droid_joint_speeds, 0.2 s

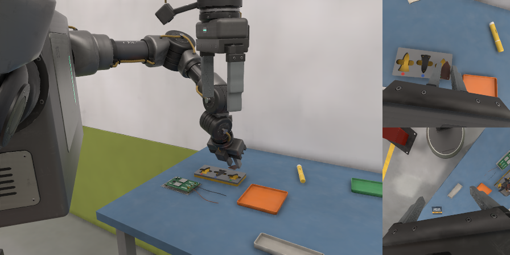R joints 154 7 -126 123 -34 41 -154, 379 -78 389, 0 0 -100, 0 100 0, 110. L joints 92 27 -124 100 -73 -37 26, 583 322 72, 45 37 -81, 62 -79 -1, 24. Torso joints 816. Base. Camera 198 -549 488, 25 92 -29, 96 -27 -3

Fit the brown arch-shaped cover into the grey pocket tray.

[0.00, 0.00, 0.00, 0.00, 0.00, 0.00, 0.00, 0.00, -0.15, -0.13, -0.06, -0.32, 0.01, -0.05, 0.20, 0.81, 0.000, 0.000, 0.000, 0.00]
